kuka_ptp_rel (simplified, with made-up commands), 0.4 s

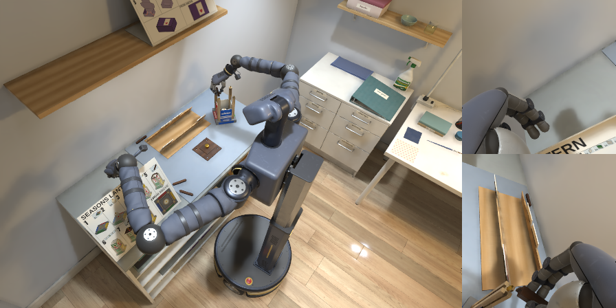R joints 93 69 -101 77 122 -54 -51, 578 -419 239, 2 1 -100, 69 72 2, 7, tips 15 35 124, 23 58 125, 6 58 125, -10 43 56, -22 42 51. L joints 101 71 -96 107 72 -64 40, 560 350 318, 0 0 -100, -100 1 0, 25, tips 15 -27 124, 24 -67 125, 7 -67 125, -10 -41 66, -22 -39 59. Torso joints 791. Base. Camera -180 710 1415, 30 -53 -79, -84 -54 4

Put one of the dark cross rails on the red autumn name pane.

R: PTP_REL {A1 -2.40, A2 -0.35, A3 0.51, A4 -0.58, A5 1.57, A6 1.69, A7 -2.39}
R: GRIP(0.0)
L: PTP_REL {A1 -0.03, A2 -0.01, A3 -0.01, A4 -0.08, A5 0.02, A6 0.05, A7 -0.06}
L: GRIP(25.4)
